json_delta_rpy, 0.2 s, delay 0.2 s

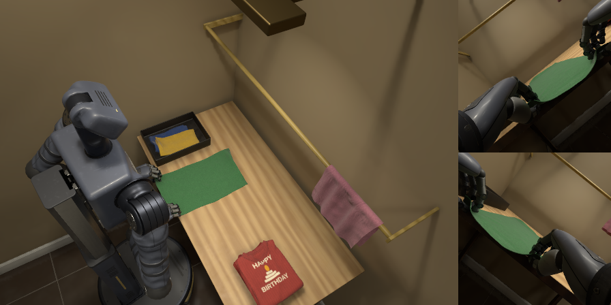R 238 -16 810, 63 5 -77, 77 7 63, 0, tips 16 43 122, 21 57 124, 4 58 124, -13 56 121, -28 58 110. L 265 174 810, 57 -24 -79, -72 31 -62, 0, tips 16 -42 122, 21 -56 124, 4 -58 124, -13 -54 121, -28 -57 109. Base. Camera -45 -696 2248, 39 44 -81, 79 -61 4

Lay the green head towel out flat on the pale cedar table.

{"right": {"thumb": {"thumb_x": 0.0, "thumb_y": 2.8, "thumb_z": -1.0}, "index": {"index_x": 0.1, "index_y": -1.7, "index_z": -0.9}, "middle": {"middle_x": 0.0, "middle_y": -1.7, "middle_z": -1.0}, "ring": {"ring_x": 0.0, "ring_y": -2.0, "ring_z": 0.0}}, "left": {"thumb": {"thumb_x": 0.2, "thumb_y": -1.9, "thumb_z": -1.0}, "index": {"index_x": 0.0, "index_y": 2.4, "index_z": 0.1}, "middle": {"middle_x": 0.0, "middle_y": 1.7, "middle_z": -0.2}}}
